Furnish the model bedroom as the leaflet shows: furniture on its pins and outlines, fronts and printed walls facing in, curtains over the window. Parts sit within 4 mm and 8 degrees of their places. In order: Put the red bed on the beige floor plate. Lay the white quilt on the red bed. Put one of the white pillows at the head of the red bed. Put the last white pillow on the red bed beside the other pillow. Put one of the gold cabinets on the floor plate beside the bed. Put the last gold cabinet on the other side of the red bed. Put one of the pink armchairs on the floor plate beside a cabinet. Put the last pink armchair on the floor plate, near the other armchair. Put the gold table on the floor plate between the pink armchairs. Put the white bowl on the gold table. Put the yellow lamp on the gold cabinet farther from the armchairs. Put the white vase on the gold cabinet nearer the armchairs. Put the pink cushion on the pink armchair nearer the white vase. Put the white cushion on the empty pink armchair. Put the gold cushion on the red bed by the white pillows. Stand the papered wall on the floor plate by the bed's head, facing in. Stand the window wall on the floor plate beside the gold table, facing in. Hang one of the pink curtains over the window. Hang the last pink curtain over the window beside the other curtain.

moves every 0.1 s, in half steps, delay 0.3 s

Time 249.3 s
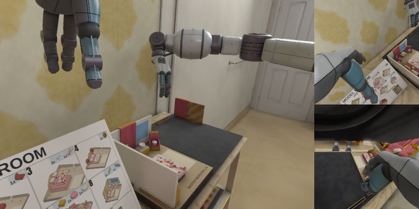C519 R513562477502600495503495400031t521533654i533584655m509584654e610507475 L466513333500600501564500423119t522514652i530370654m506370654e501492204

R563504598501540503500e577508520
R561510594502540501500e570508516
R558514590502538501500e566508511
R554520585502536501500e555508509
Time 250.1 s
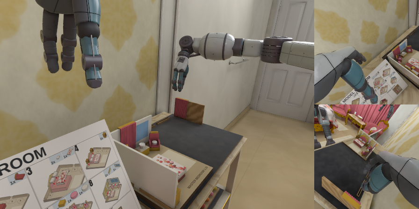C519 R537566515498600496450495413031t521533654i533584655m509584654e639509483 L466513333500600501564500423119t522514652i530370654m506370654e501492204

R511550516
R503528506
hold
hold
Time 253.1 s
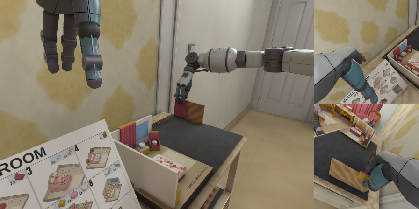C519 R544588525498600496437495422012t521542653i533574655m509575654e645520483 L466513333500600500564500423119t522514652i530370654m506370654e501492204

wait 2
R498472499
R498446496
R490424485500494500500
R483422469500486500500e488460500
R470424452500476500500e473460498
R461434435500468500500e465466496
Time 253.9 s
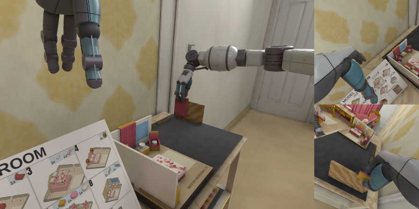C519 R544583525497600496437495422012t521542653i533574655m509575654e645518483 L466513333500600500564500423119t522514652i530370654m506370654e501492204

R452446420500460500500e450474494
R447452413500456500500e443474490
R444458406498454499500e434480486
R443458404498452499500e429482483
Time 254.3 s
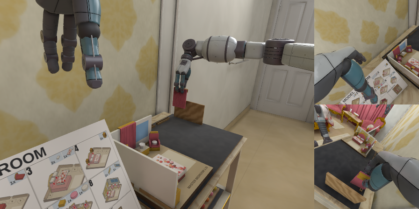C519 R539568515498600496449495414012t521542653i533574655m509575654e641510483 L466513333500600500564500423119t522514652i530370654m506370654e501492204

R441460403498452499500e423484480
R440460402499452502500e420480478
R440462402499452502500e416478474
R441460403500450500500e417480467
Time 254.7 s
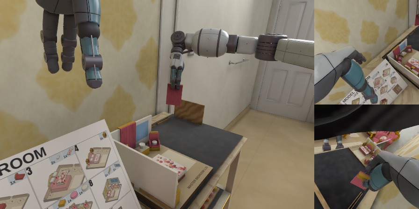C519 R528559497499600495479495402012t521542653i533574655m509575654e629506481 L466513333500600500564500423119t522514652i530370654m506370654e501492204

R441464403498452499500e413482463
R441466403498452499500e413484458
R442466405498452499500e407478452
R445472405500452500500e411482450
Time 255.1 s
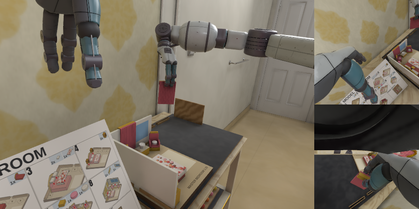C519 R516550477499600495514495401012t521542653i533574655m509575654e613501475 L466513333500600500564500423119t522514652i530370654m506370654e501492204

R444480406500454500500e411486445
R445488407500456500500e419472441
R448506411498458499500e422462435
R453518419500460500500e426462436
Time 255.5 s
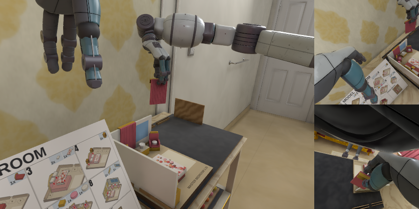C519 R505544458501600494546494411012t521542653i533574655m509575654e595498466 L466513333500600500564500423119t522514652i530370654m506370654e501492204

R461542435500468500500e442494449
R472556453500476500500e458518466
R485574475500486500500e472534484
R493576491e489532496
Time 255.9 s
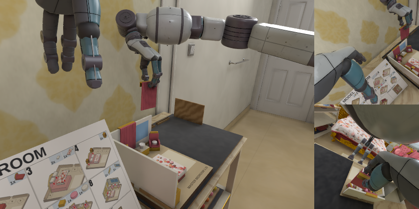C519 R494545440503600494570494429012t521542653i533574655m509575654e579492454 L466514333500600500564500423119t522514652i530370654m506370654e501492204

R500572500e500532504
R500554500
R501534498
hold
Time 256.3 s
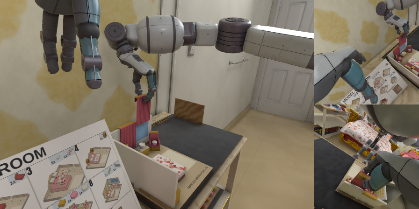C519 R490558433504600495578493438012t521542653i533574655m509575654e573497449 L466514333500600500564500423119t522514652i530370654m506370654e501492204

hold
hold
hold
R501508505
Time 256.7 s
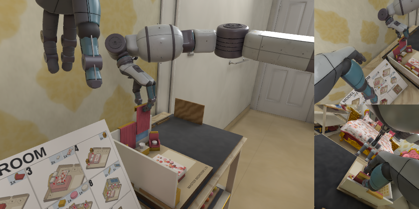C519 R490566433504600495578494438012t521542653i533574655m509575654e573501450 L466513333500600500564500423119t522514652i530370654m506370654e501492204

R499520509499502497500
R499532509
R498536503
R500538500t503518495e500516500
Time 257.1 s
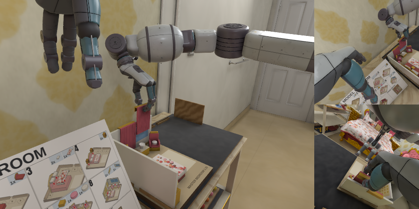C519 R490567434504600495578494437012t521542653i533574655m509575654e573501450 L466513333500600500564500423119t522514652i530370654m506370654e501492204

R500534500e498514499
R500520500e497506498
hold
R500500500
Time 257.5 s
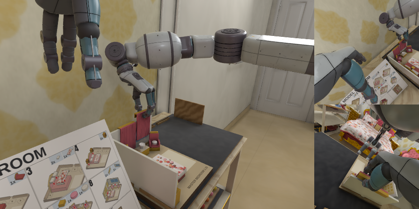C519 R490574435505600494577493437012t521542653i533574655m509575654e572506449 L466513333500600500564500423119t522514652i530370654m506370654e501492204

hold
hold
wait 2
R499500502
R496502502502500501500
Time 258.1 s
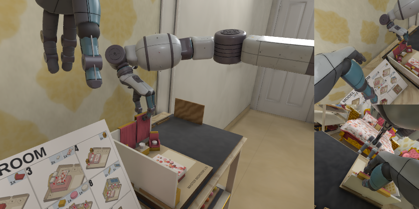C519 R490576435505600494577493437012t521542654i533574655m509575654e572507449 L466513333500600500564500423119t522514652i530370654m506370654e501492204

R496504502
R497508501
R500510500
R500510500
R500510500502500501500
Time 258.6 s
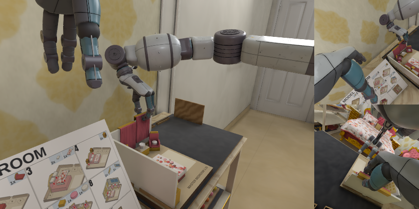C519 R490576435504600495577493437012t521542654i533574655m509575654e571507449 L466513333500600500564500423119t522514652i530370654m506370654e501492204

R501510498504500500500
R501510498
R501510498504500500500
R501510498
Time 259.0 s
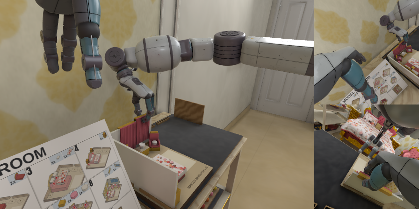C519 R490579435504600496577494437012t521542654i533574655m509575654e571508449 L466513333500600500564500423119t522514652i530370654m506370654e501492204

R501508498
hold
hold
Rt502513496i499492497m499495498
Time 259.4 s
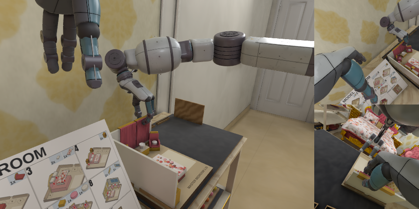C519 R490581435504600498577496437012t521542654i533574655m509575654e571508449 L466513333500600500564500423119t522514652i530370654m506370654e501492204

R499502502t501504499i500497499m500498499
Rt500499500i500501500m500501500
R500502500
Ri500501500m500501500
Rt500499500i500501500m500501500
Rt500497500i500503500m500503500
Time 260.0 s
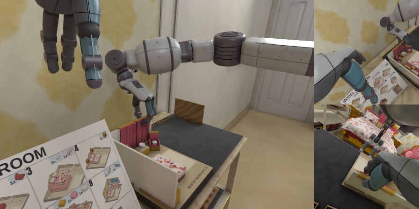C519 R490581435504600498577496437015t521541654i534575655m509576654e571509449 L466513333500600500564500423119t522514652i530370654m506370654e501492204

Rt500492500i499506500m500507500
Rt500494499i500505499m500506500
Rt500497499i500502499m500502500
R500496500
R504472500500502500500t500501500m500498500
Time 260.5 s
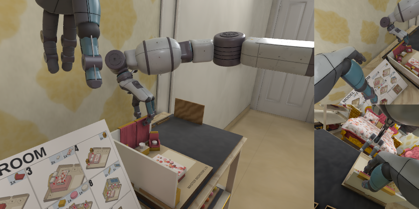C519 R490581435504600498577496437021t521538654i534579655m509580654e571509449 L466513333500600500564500423119t522514652i530370654m506370654e501492204

R512446503500508500500e519464516
R535426507502524501500e553448543
R562422509501542503500e593444571
R583416517500554504500e628440587
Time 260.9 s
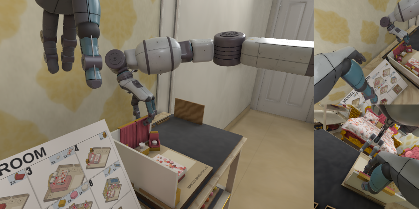C519 R490579435504600498577496436027t521535653i534581654m509582654e572508450 L466514333500600500564500423119t522514652i530370654m506370654e501492204

R589418518500558504500
R580432514499554502500
R562450509499544502500
R535476504497526501500e562482525
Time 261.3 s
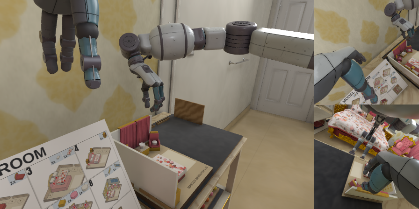C519 R500564437502600500559499419026t521535653i534581654m509581654e588496462 L466513333500600501564500423119t522514652i530370654m506370654e501492203

R512492500
hold
hold
hold
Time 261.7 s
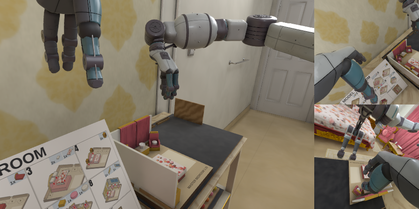C519 R513553439500600501532501405026t521535653i534581654m509581654e609489472 L467513333500600501564500423119t522514652i530370654m506370654e501492204

hold
hold
R502500501
hold
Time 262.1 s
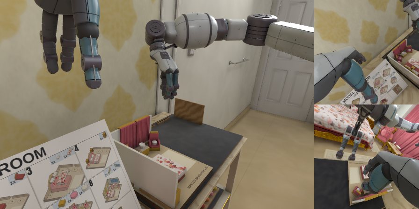C519 R513553439500600499532499405026t521535653i534581654m509581654e610489472 L466513333500600500564500423119t522514652i530370654m506370654e501492204

hold
hold
R502500501
hold
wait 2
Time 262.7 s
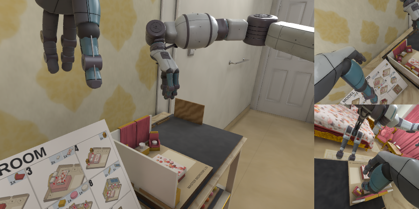C519 R513553439500600499532499405026t521535653i534581654m509581654e610489472 L466513333500600500564500423119t522514652i530370654m506370654e501492204

hold
hold
hold
hold
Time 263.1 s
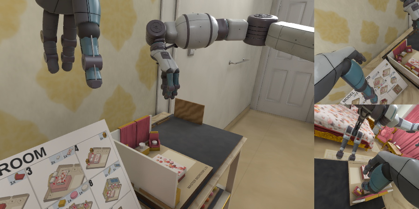C519 R514553439500600499532499405026t521535653i534581654m509581654e610489472 L466513333500600500564500423119t522514652i530370654m506370654e501492204

hold
hold
hold
hold
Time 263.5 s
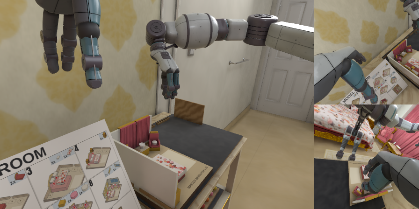C519 R514553439500600499532499405026t521535653i534581654m509581654e610489472 L466513333500600500564500423119t522514652i530370654m506370654e501492204

done
